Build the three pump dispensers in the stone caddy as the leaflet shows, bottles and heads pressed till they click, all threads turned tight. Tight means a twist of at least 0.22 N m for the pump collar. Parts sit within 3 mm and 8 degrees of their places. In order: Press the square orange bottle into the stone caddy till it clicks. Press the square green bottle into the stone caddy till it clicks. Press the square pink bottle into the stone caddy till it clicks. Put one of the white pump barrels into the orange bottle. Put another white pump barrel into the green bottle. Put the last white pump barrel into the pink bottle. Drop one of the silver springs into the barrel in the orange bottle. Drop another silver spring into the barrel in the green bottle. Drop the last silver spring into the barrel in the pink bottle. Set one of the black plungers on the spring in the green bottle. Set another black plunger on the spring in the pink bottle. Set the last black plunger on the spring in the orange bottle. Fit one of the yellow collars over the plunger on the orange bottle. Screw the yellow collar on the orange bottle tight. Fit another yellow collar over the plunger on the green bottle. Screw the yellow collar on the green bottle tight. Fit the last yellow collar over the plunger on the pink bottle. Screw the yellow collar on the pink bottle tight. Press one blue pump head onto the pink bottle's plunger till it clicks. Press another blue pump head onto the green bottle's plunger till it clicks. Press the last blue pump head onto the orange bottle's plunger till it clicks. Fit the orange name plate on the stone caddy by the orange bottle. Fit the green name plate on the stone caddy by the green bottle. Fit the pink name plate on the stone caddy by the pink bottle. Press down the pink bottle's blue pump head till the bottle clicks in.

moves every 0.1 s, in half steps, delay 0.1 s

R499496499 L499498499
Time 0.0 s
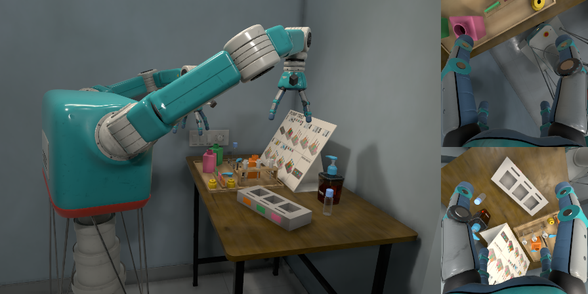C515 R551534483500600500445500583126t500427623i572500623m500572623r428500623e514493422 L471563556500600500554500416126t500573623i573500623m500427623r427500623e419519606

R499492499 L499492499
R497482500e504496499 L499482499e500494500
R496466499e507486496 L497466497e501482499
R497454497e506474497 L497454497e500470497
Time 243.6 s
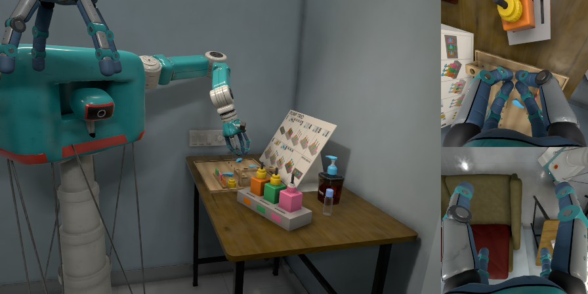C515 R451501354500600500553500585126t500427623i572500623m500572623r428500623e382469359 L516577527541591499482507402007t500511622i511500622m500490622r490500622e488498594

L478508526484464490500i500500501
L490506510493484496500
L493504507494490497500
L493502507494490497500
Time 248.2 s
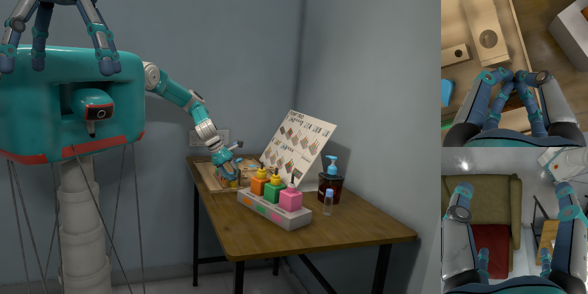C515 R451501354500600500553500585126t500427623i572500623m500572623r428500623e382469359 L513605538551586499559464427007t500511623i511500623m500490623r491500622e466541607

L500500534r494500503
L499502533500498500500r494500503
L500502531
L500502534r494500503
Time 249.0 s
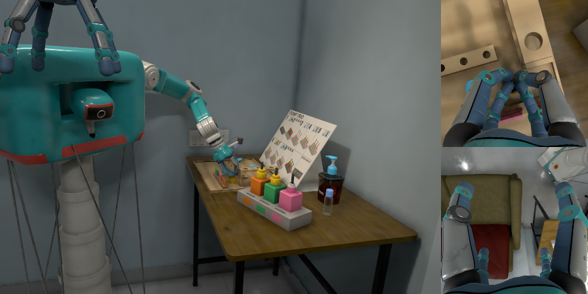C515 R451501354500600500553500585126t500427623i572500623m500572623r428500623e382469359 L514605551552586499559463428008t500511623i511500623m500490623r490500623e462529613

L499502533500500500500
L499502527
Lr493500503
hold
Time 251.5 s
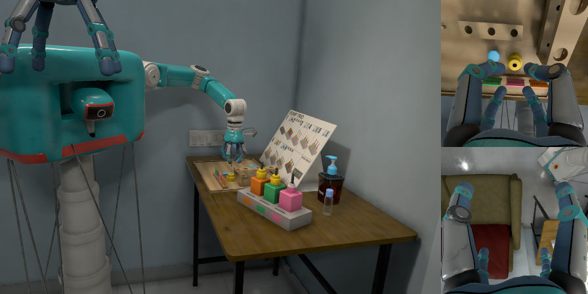C515 R451501354500600500553500585126t500427623i572500623m500572623r428500623e382469359 L513596556500600500590500455039t500526623i526500623m500474623r474500623e472517610

L496550499
L497552500
L499548501
L499536501
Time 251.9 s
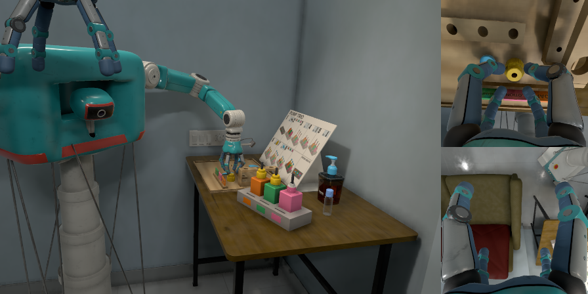C515 R451501354500600500553500585126t500427623i572500623m500572623r428500623e382469359 L512607556500600500590500456039t500526623i526500623m500474623r474500623e471526608

L500524500
L500510500
hold
L499498501
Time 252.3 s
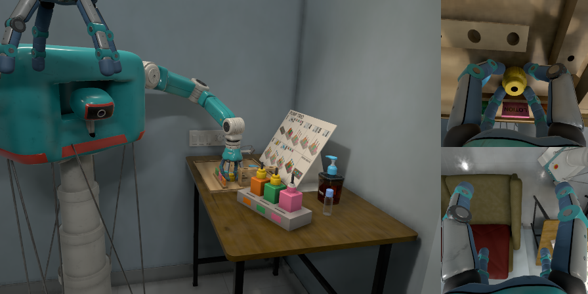C515 R451501354500600500553500585126t500427623i572500623m500572623r428500623e382469359 L512612556500600500590500455039t500526623i526500623m500474623r474500623e471529608

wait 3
Lt500495500i496500500m500504500r504500500
hold
Lt500495500i496500500m500504500r504500500
Lt500495500i495500500m500504500r504500500
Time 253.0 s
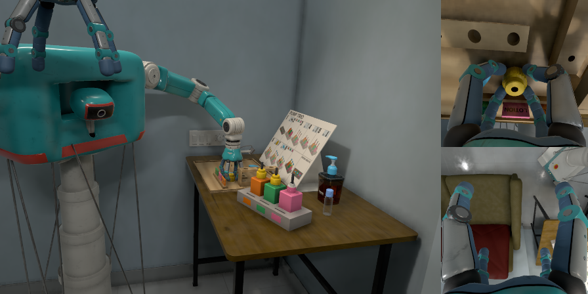C515 R451501354500600500553500585126t500427623i572500623m500572623r428500623e382469359 L512612556500600500590500455032t500522623i523500623m500477623r477500623e471529608

Lt500501500m500499500r505500500
Lt500499500i499500500m500502500r501500500
Lt500490495i488500494m500514494r513500494
Lt500482491i476500487m500525487r524500487
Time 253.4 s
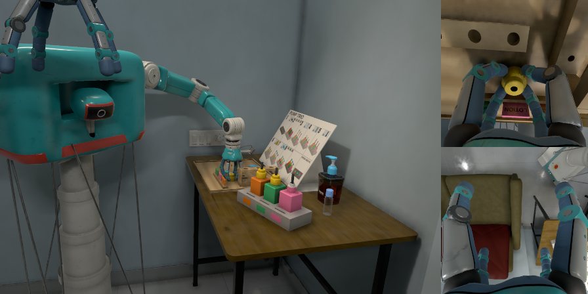C515 R451501354500600500553500585126t500427623i572500623m500572623r428500623e382469359 L512612556500600500590500455029t500521623i521500623m500478623r478500623e471528608

Lt500477487i469500480m500531480r531500480
Lt500479488i471500481m500530481r530500481
Li471500482m500530482
Lr529500482
hold
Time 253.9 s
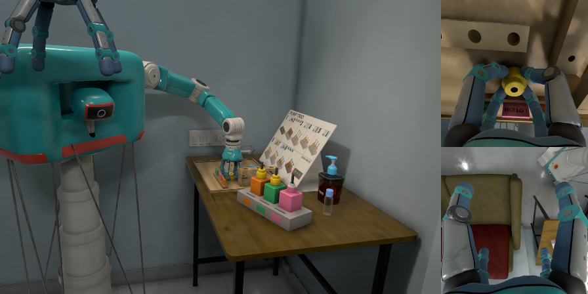C515 R451501354500600500553500585126t500427623i572500623m500572623r428500623e382469359 L512612556500600500590500455027t500519622i520500622m500479622r479500622e471528608

hold
L500476500
L500454500500498500500
L497430500500488500500
L499412499500474500500
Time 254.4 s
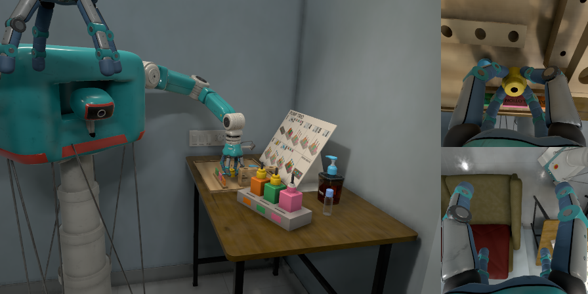C515 R451501354500600500553500585126t500427623i572500623m500572623r428500623e382469359 L512603556500600500591500459027t500519622i520500622m500479622r479500622e471522609

L506406486500456500500
L515408470500442500500
L528426449500436500500
L539444429499434501500
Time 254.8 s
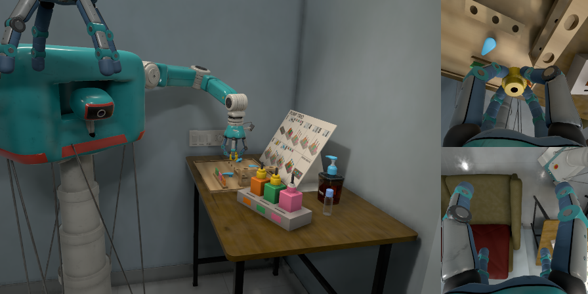C515 R451501354500600500553500585126t500427623i572500623m500572623r428500623e382469359 L516584550501600500600499498027t500519622i520500622m500479622r479500622e475515607

L545456418499434501500
L546462416500436500500
L546464413501434499500
L547464412500434500500
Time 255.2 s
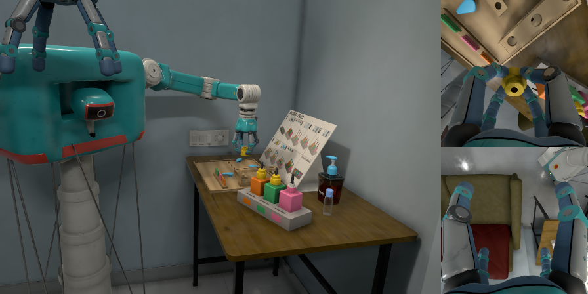C515 R451501354500600500553500585126t500427623i572500623m500572623r428500623e382469359 L526576531500600500589500546027t500519622i520500622m500479622r479500622e488526592

L549464413500434500500e557518410
L546464416500436500500e553494415
L545462415499436499500e549476416
L546462413500434497500e543468413
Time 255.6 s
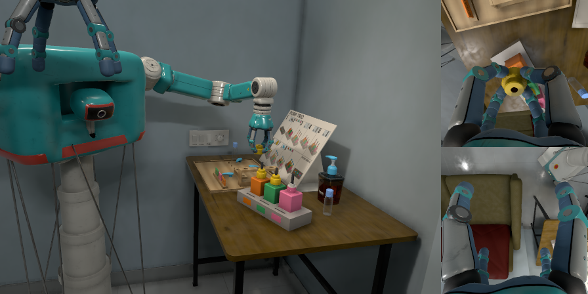C515 R451501354500600500553500585126t500427623i572500623m500572623r428500623e382469359 L537569511499600500556500583027t500519622i520500622m500479622r479500622e500526573

L547462415500434497500e539468406
L547462415499434499500e530480401
L547464415499436499500e522480398
L546468416500436500500e515478391
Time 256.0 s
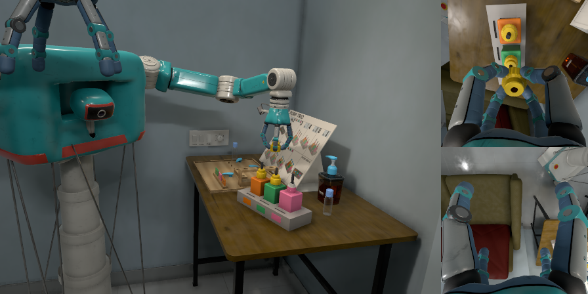C515 R451501354500600500553500585126t500427623i572500623m500572623r428500623e382469359 L548561492500600500509500600027t500519622i520500622m500479622r479500622e507520551

L543482419500438500500
L536502429499444499500
L524518459499462499500
L511528486499480499500
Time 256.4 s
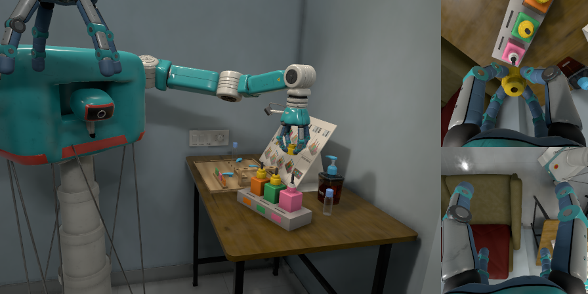C515 R451501354500600500553500585126t500427623i572500623m500572623r428500623e382469359 L555561477500600500470500595027t500519622i520500622m500479622r479500622e507517531

L501520499
L499506501
hold
hold
hold
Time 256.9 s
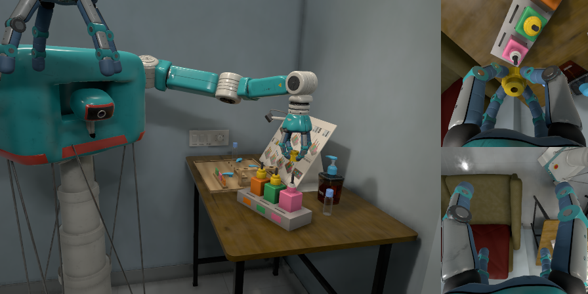C515 R451501354500600500553500585126t500427623i572500623m500572623r428500623e382469359 L556564477500600500467500594027t500519622i520500622m500479622r479500622e507518530

hold
hold
L497496503
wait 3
L500500503
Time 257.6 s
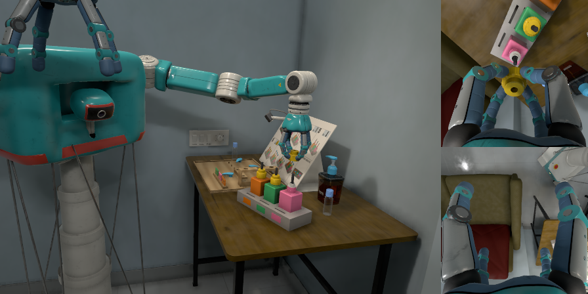C515 R451501354500600500553500585126t500427623i572500623m500572623r428500623e382469359 L556564477500600500467500594027t500519622i520500622m500479622r479500622e507519531

L501504501501500501500
L501516501
L499526501
L499534501
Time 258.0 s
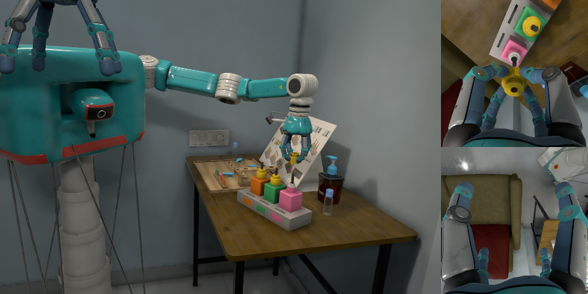C515 R451501354500600500553500585126t500427623i572500623m500572623r428500623e382469359 L556568477499600500467499594027t500519622i520500622m500479622r479500622e507520530

L499534501t500479488i472499483
L497534500
L499534501
L499536501
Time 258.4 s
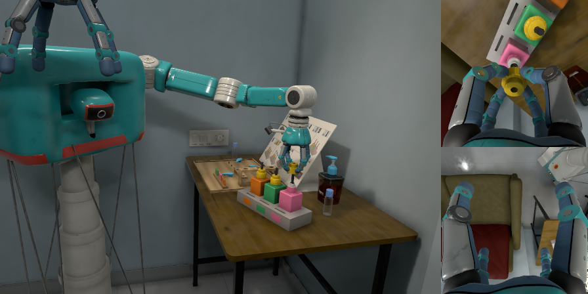C515 R451501354500600500553500585126t500427623i572500623m500572623r428500623e382469359 L556576477499600500467499594027t500519622i520500622m500479622r480500622e506524529

L499534501
L500530500
L500524500
L499514501
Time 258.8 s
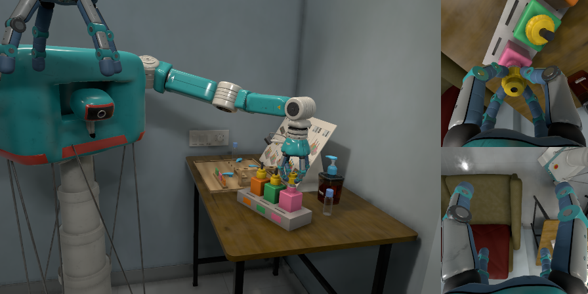C515 R451501354500600500553500585126t500427623i572500623m500572623r428500623e382469359 L556584477499600500467499594027t500519622i520500622m500479622r480500622e505527528

hold
hold
hold
hold
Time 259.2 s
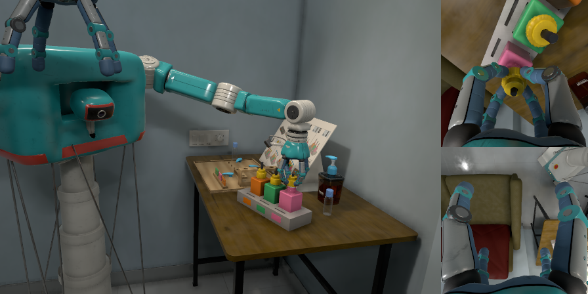C515 R451501354500600500553500585126t500427623i572500623m500572623r428500623e382469359 L556585477499600500467499594027t500519622i520500622m500479622r480500622e505527528

L497498500
L497500500
L497500500
L497500500
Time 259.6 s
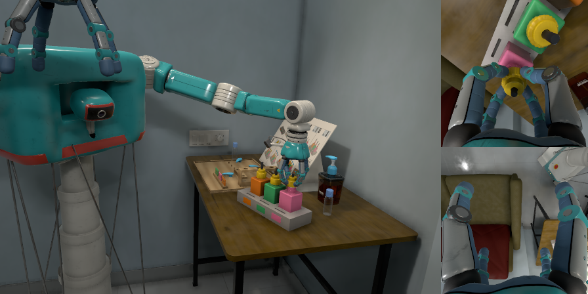C515 R451501354500600500553500585126t500427623i572500623m500572623r428500623e382469359 L556585477499600500467500594027t500519622i520500622m500479622r480500622e505527528

L497502500
L497504500
L499506501
L499506501
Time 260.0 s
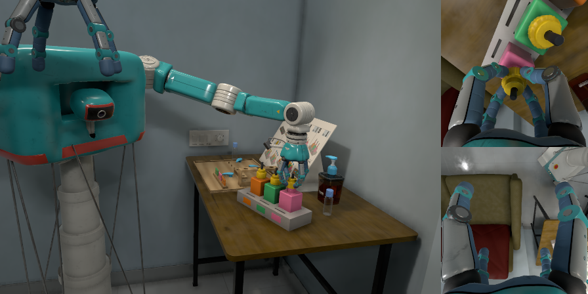C515 R451501354500600500553500585126t500427623i572500623m500572623r428500623e382469359 L556587477500600500467500594027t500519622i520500622m500479622r480500622e504528528

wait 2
L499504501
hold
Lt500476485i469499480m499533478r531499480
L499508501500502500500t500475484i467499478m499535476r534499478
L499514501500512500500t500474483i466499477m499535475r534499477
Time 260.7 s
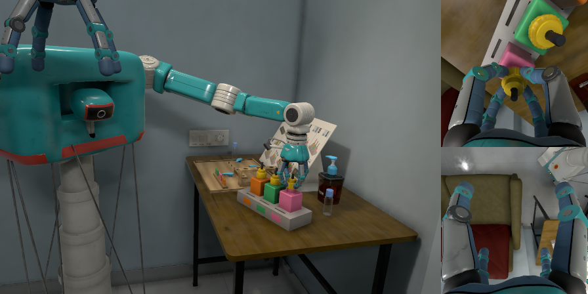C515 R451501354500600500553500585126t500427623i572500623m500572623r428500623e382469359 L556587477500600500468500595026t500519622i520500622m500479622r480500622e504528527

L499514501500552500500i466499477m499535475r534499477
L500514503500592500500i466499477m499535475r534499477
L500514503500610500500i466499477m499535475r534499477
L500512503500616500500
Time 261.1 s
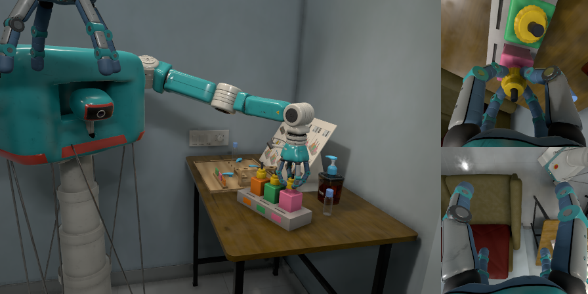C515 R450501354500600500553500585126t500427623i572500623m500572623r428500623e382469359 L556587477500600500514500599026t500519622i520500622m500479622r480500622e505527528

L499514501500616500500
L499514501500616500500
L499512501500616500500
L499512501500614500500
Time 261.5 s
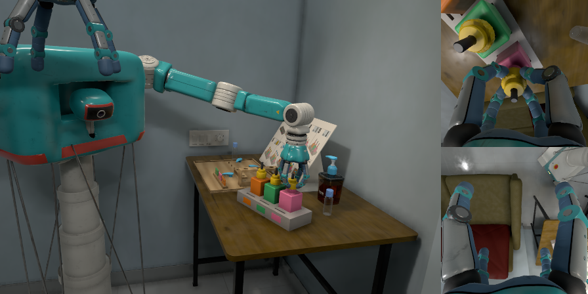C515 R451501354500600500553500585126t500427623i572500623m500572623r428500623e382469359 L556587477501600500585500553026t500519622i520500622m500479622r480500622e505526528

L499514501500616500500
L499512501500616500500
L499512501500616500500
L499514501500616500500
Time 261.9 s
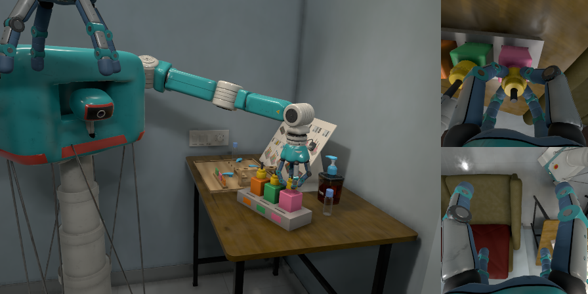C515 R451501354500600500553500585126t500427623i572500623m500572623r428500623e382469359 L556587477501600500596499470026t500519622i520500622m500479622r480500622e505525528

L499512501500616500500
L499512501500614500500
L499512501500614500500
L499512501500616500500
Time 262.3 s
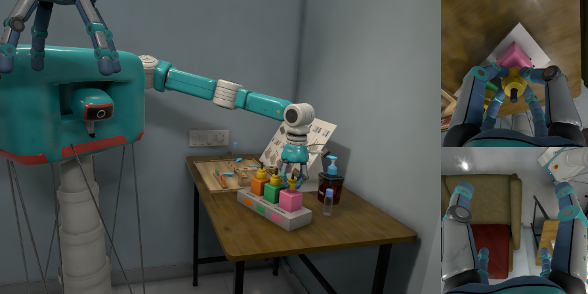C515 R450501354500600500553500585126t500427623i572500623m500572623r428500623e382469359 L556587476500600500540500408026t500519622i520500622m500479622r480500622e506524528

L499514501500616500500
L499512501500614500500i466499477r534499477
L497512503500614500500i467499477r534499477
L497512503500616500500i467499477r534499477
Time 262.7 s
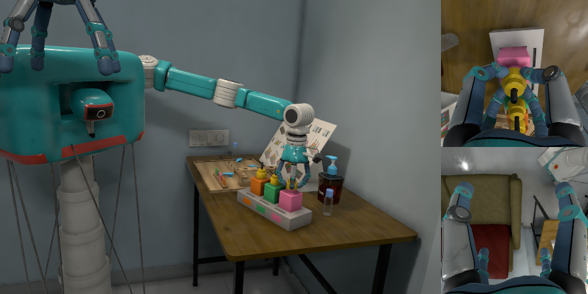C515 R450501354500600500553500585126t500427623i572500623m500572623r428500623e382469359 L556587476500600500456500410026t500519622i519500622m500479622r480500622e506523528

L497512503500616500500i467499477r534499477
L497512503500614500500i467499477m499535475r534499477
L497512503500614500500i467499477m499535475r534499477
L499512504500614500500i467499477m499535475r534499477
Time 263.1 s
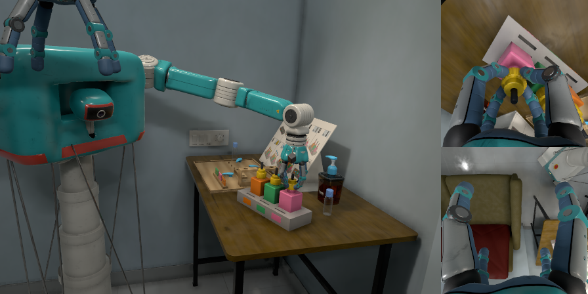C515 R451501354500600500553500585126t500427623i572500623m500572623r428500623e382469359 L556588476500600500403500476026t500519622i520500622m500479622r480500622e506522528

L500512503501614501500i467499477m499535475r534499477
L500512503501606501500i467499477r534499477
L499512501500566500500i467498477m499535475r534498477
L499512501500524500500i467498477m499535475r534498477
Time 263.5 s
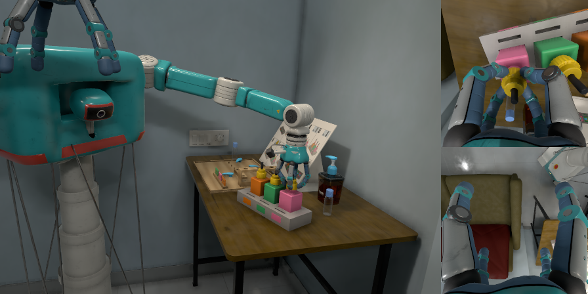C515 R450501354500600500553500585126t500427623i572500623m500572623r428500623e382469359 L556588477500600500414500552026t500519622i520500622m500479622r480500622e506522528

Li467498477m499535475r534498477
Li467498477m499535475r534498477
Lt500480488i473499484m499528483r527499484
L499506501t500493497i490499496m500511496r510499496
L499502501t500501500i501500500m500499500r499500500
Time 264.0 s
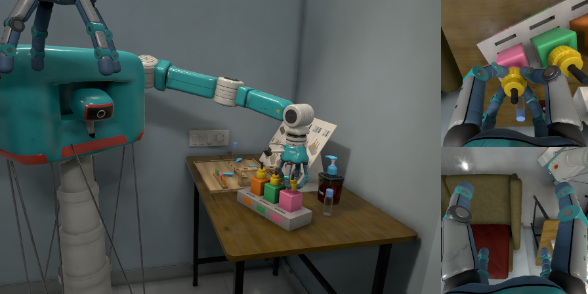C515 R451501354500600500553500585126t500427623i572500623m500572623r428500623e382469359 L556588477500600500417500556027t500519622i520500622m500479622r479500622e506521528

L499498501500498500500t500502500i502500500m500498500r498500500
L497496503500490500500t500503500i503500500m500497500r498500500
L499496501500452500500t500503500i503500500m500497500r497500500e497508500
L499496501500412500500t500506500i506500500m500495500r495500500
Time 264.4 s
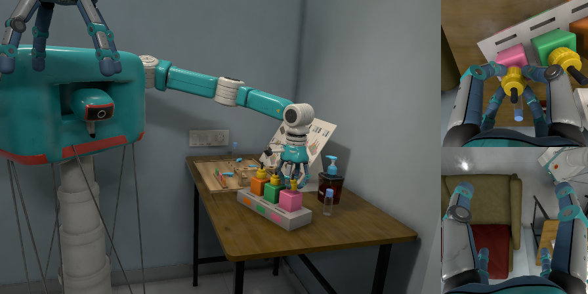C515 R451501354500600500552500585126t500427623i572500623m500572623r428500623e382469359 L556587477500600500409500541034t500523622i523500622m500475622r476500622e506522529

L499496501500396500500
L499498501500394500500t500504501i504500501m500497501r497500501
L499498501500394500500r498500501
L499498501500392500500
